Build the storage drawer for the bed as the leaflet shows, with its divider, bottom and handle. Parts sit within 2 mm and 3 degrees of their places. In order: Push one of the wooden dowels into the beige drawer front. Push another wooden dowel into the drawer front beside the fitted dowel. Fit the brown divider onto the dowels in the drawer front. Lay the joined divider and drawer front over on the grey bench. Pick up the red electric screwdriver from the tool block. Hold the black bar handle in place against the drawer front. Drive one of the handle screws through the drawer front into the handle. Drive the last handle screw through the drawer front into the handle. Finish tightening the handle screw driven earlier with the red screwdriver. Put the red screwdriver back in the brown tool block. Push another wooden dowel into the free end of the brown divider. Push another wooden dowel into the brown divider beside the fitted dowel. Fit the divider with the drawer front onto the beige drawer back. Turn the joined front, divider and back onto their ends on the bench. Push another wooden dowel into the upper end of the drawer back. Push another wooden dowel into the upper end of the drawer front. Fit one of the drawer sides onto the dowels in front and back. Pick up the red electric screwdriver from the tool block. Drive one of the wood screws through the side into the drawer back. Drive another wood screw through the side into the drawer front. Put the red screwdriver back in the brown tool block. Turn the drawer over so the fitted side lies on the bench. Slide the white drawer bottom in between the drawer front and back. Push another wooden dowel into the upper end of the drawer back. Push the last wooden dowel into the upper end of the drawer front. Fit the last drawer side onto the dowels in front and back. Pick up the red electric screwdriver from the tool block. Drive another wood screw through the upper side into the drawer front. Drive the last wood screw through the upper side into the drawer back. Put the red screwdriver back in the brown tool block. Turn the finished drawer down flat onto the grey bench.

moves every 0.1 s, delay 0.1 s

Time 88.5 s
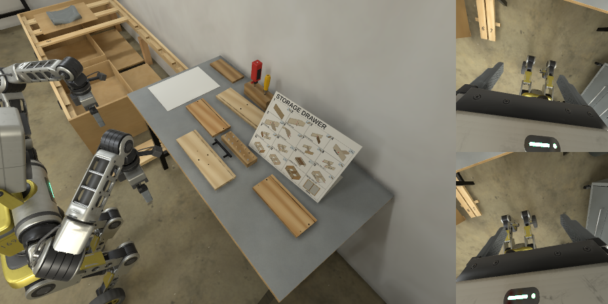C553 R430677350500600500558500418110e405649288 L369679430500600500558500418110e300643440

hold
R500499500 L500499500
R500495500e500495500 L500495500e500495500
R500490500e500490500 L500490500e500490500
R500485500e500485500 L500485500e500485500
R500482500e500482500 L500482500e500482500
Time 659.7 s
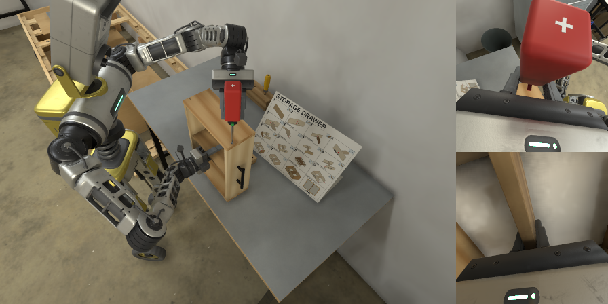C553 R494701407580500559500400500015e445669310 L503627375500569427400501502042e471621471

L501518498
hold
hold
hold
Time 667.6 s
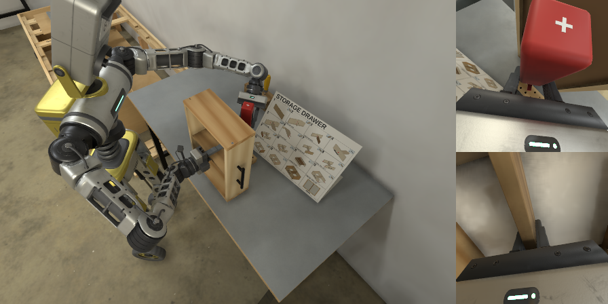C553 R494701407580500559500400500015e444669310 L516687431479570432405501531042e462654502

L478454533500498500500e481479533
L476453531500498500500
L475453529499498501500
L474452526500498501500
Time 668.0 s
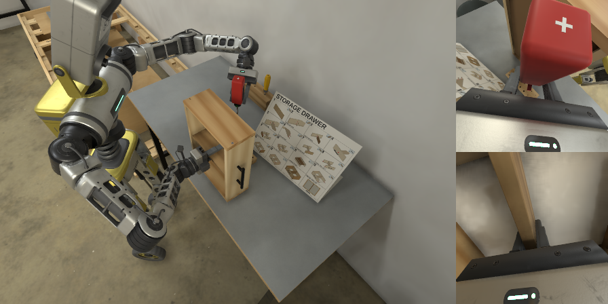C553 R494701407580500559500400500015e444669310 L506667445481570431404501527042e453646515

L472451523500498501500
L470451519500498500500
L468451514499497500500
L467451508499497500500e482482513
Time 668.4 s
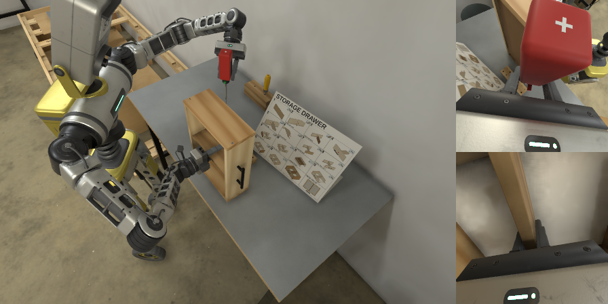C553 R494701407580500559500400500015e444669310 L494647454484570431403501524042e445640523

L465451502499497501500
L463453496500497501500
L462456489500497500500
L462459482499497500500
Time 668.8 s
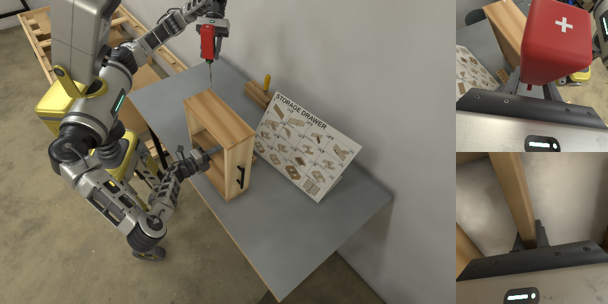C553 R494701407580500559500400500015e444669310 L478627454487570430402501519042e440633526

L464465476499497501500
L468474472500498501500
L477486473499498500500
L488499479499499500500
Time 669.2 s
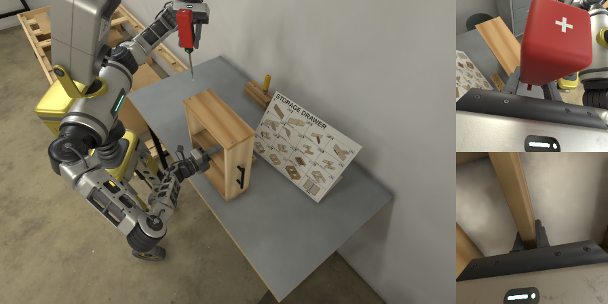C553 R494701407580500559500400500015e445669310 L463614443490570430401501515042e442628523

L496507486e501499499
L501508492
L501505496
hold
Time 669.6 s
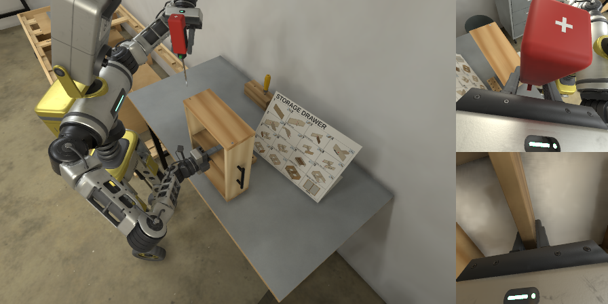C553 R494701407580500559500400500015e444669310 L462616438490570429401501514042e443628523

hold
hold
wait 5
L501499497
L503499494
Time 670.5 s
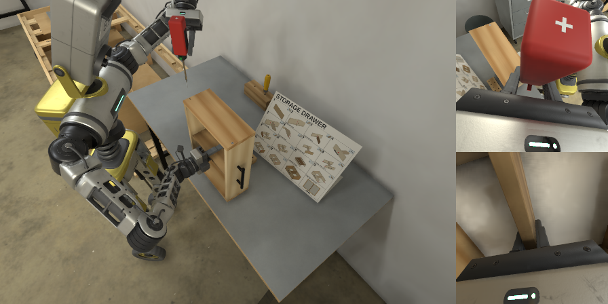C553 R494701407580500559500400500015e444669310 L462617438490570429401501514042e443628523

L504500488
L505500484
L506500482501500500500
L506500482
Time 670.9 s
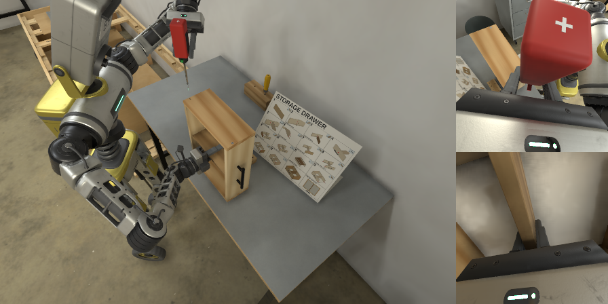C553 R494701407580500559500400500015e444669310 L464617432490570429401500514042e447626519

L504501485
L502502490
L501502495
L500501498
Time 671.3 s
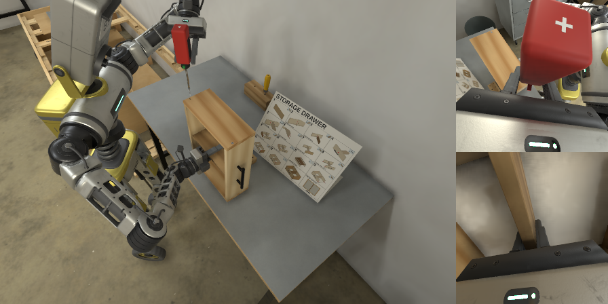C553 R494701407580500559500400500015e444669310 L465618426490570430401500514042e450626516

hold
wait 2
L500500500
hold
L500501499
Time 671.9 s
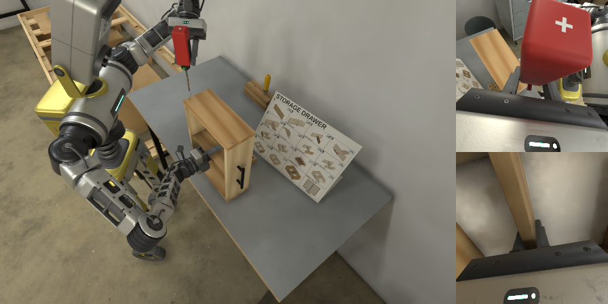C553 R494701407580500559500400500015e444669310 L465618426490570430401500514042e450626516

L499502499500499501500
L499502499
L500502500500500500500
L500501500
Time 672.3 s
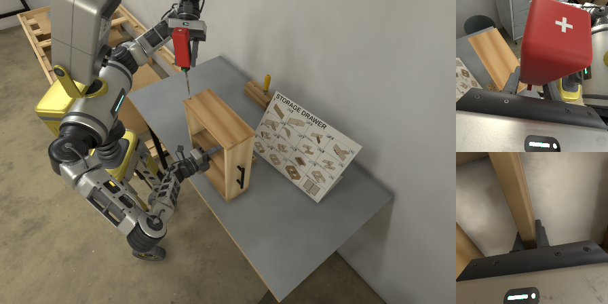C553 R494701407580500559500400500015e444669310 L465619426490570430401499513042e450626516

L500501500
hold
hold
hold
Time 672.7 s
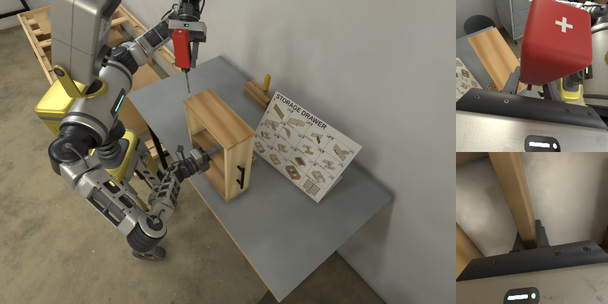C553 R494701407580500559500400500015e444669310 L465620426490570430401500514042e450627516

L500500500
L500502500
L500504500
L500506501
L500508501
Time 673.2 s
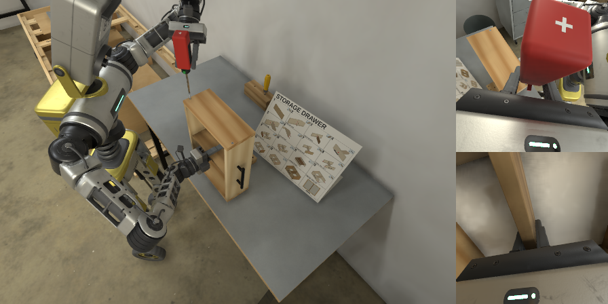C553 R494701407580500559500400500015e444669310 L465622426490570430401500514042e450628517

L500509501e496502504
L500508500501500500500e497500503
L500509500
L500511500503500500500
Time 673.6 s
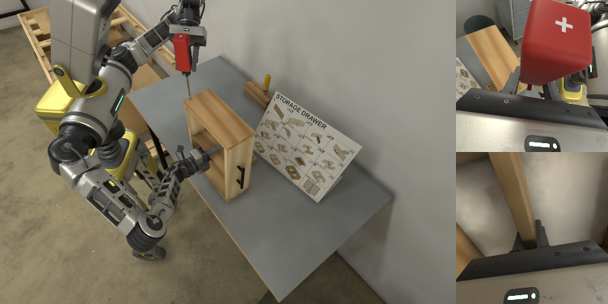C553 R494701407580500559500400500015e444668310 L465623426491570429401500513042e448628518

L500513501
L500514500
hold
hold
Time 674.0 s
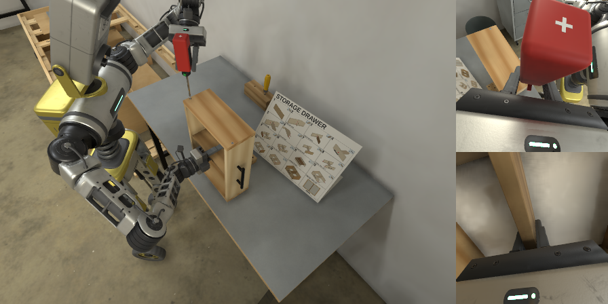C553 R494701407580500559500400500015e445669310 L465624426491569429401501513042e448629519

L501514500
L501515499
hold
hold
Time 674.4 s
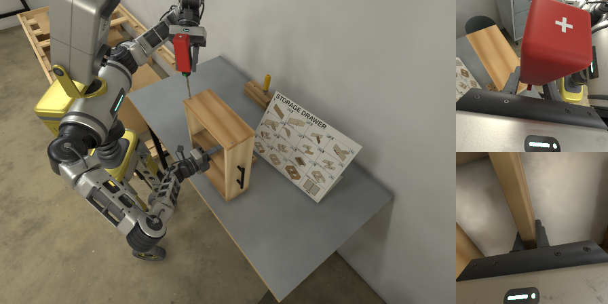C553 R494701407580500559500400500015e445669310 L465624426491569429401501513042e448629519

L500515499
hold
hold
L501515499
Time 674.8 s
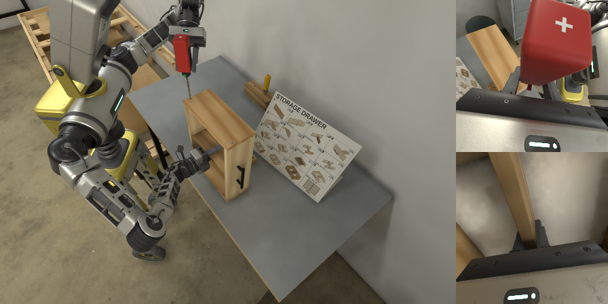C553 R494701407580500559500400500015e445669310 L465624426492570429401501512042e448629519

hold
hold
hold
L500515499
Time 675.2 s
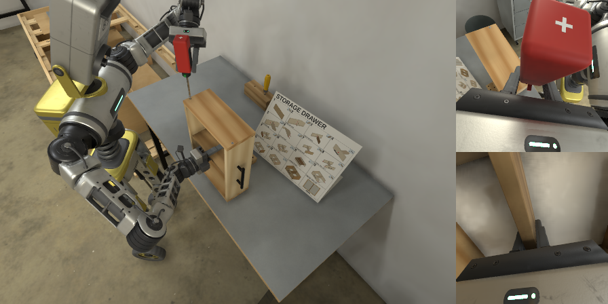C553 R494701407580500559500400500015e445669310 L465625426491570429401500512042e448629519

hold
hold
L501515499
hold
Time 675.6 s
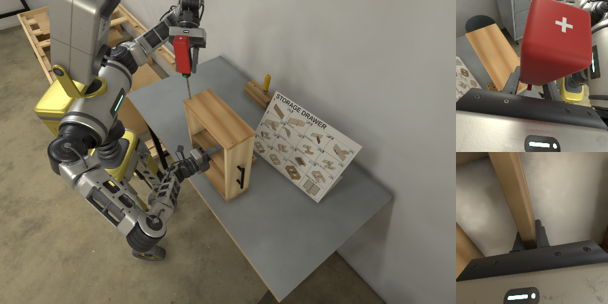C553 R494701407580500559500400500015e445669310 L465625426492570429401501512042e448629519

hold
L500515499
hold
L500515499504502500500
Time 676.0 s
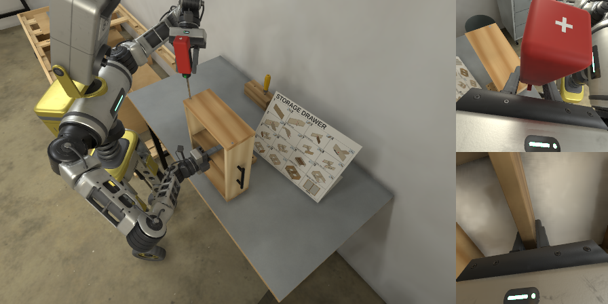C553 R494701407580500559500400500015e445669310 L465626426492570429401501512042e447629519

hold
L501515500
L501515500
hold
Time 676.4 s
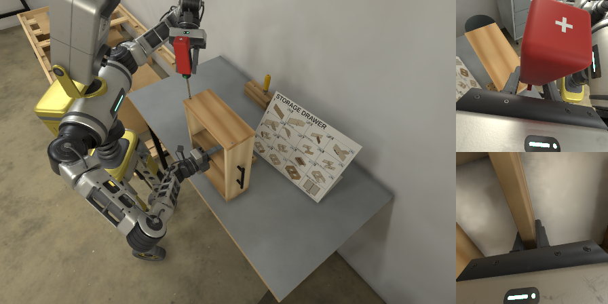C553 R494701407580500559500400500015e445669310 L465626426491570429401501512042e447630520

L500515499
hold
L500515499
L501515500
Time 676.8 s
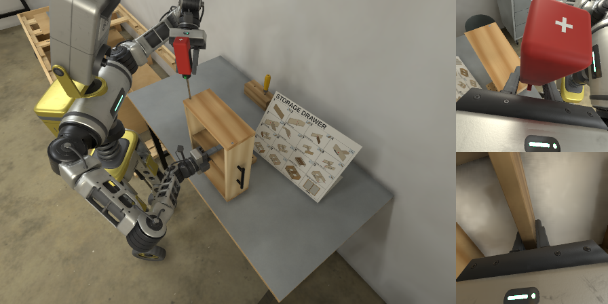C553 R494701407580500559500400500015e445669310 L465626426492570429401501512042e447630520

L501515500
hold
L500515499
L500515499
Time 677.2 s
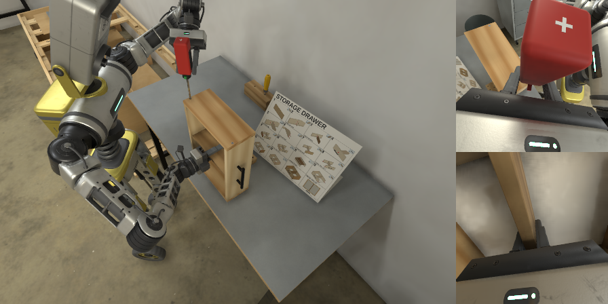C553 R494701407580500559500400500015e445669310 L465627426492570429401501512042e447630520

L500516500
hold
hold
L501516499
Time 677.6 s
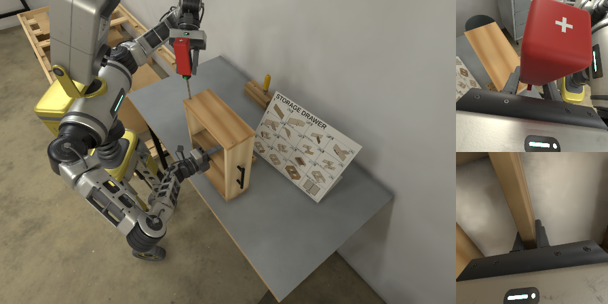C553 R494701407580500559500400500015e445669310 L465627426492569429401501512042e447630520

hold
hold
L500516499
hold
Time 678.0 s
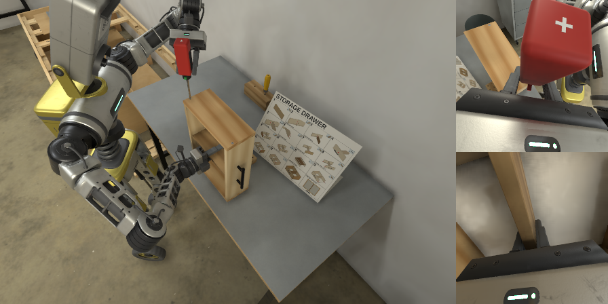C553 R494701407580500559500400500015e445669310 L465627426492570429401501512042e447630520

L500516500
L501516500
hold
L501516499
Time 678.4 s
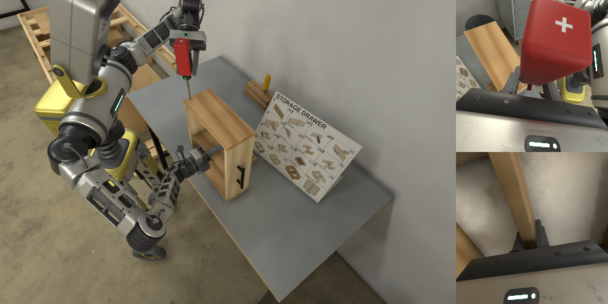C553 R494701407580500559500400500015e445669310 L465628426492569429401501512042e447631520

hold
hold
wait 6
L500513499
L500511499
